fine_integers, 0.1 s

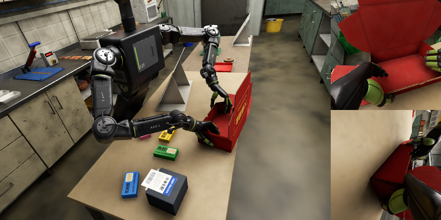R 503 -88 804, 70 -4 -71, -9 99 -14, 8, tips 14 33 124, 20 55 124, 4 55 124, -13 55 121, -27 54 109. L 436 122 837, 1 -50 -87, -99 -13 6, 55, tips 15 -18 126, 21 -84 128, 4 -92 125, -12 -102 121, -28 -102 104. Base. Camera 782 -686 1455, -55 62 -56, 80 59 -14
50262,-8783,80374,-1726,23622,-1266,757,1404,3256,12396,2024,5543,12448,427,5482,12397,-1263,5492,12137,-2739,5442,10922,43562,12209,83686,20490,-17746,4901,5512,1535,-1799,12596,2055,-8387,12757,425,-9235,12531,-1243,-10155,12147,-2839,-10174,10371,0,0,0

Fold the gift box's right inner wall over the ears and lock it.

50035,-8669,80217,-1843,23619,-1144,0,1581,4170,12193,2072,5315,12405,431,5437,12384,-1223,5486,12066,-2733,5436,10922,43757,12144,83626,20476,-17705,4917,8380,1524,766,12336,2137,-9746,12571,425,-9766,12542,-1275,-9784,12150,-2794,-9899,10507,5,0,5
